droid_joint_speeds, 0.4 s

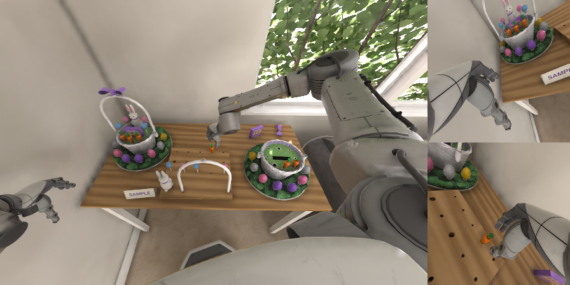R joints 82 55 -102 101 -134 44 -101, 625 -174 129, -1 0 -100, 99 17 -1, 45, tips 14 20 134, 25 82 136, 7 82 135, -11 43 71. L joints -12 58 0 134 38 -72 35, 465 442 184, 0 0 -100, -100 0 0, 104, tips 9 10 133, 25 -112 135, 6 -113 135, -11 -113 131. Torso joints 783. Base. Head -17 49. Camera 130 -21 719, 63 -19 -75, -29 -96 0

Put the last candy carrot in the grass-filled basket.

[-0.05, -0.10, 0.01, -0.12, -0.03, -0.01, 0.01, 0.56, 0.000, 0.000, 0.000, 0.000, 0.000, 0.000, 0.000, 0.000, 0.000, 0.000, 0.000, 0.000, 0.00, 0.00, 0.00, 0.00, 0.00, 0.00, 0.00, 0.00, 0.000, 0.000, 0.000, 0.000, 0.000, 0.000, 0.000, 0.000, 0.000, 0.000, 0.000, 0.000, 0.000, 0.000, 0.000, 0.000, 0.00, 0.00]
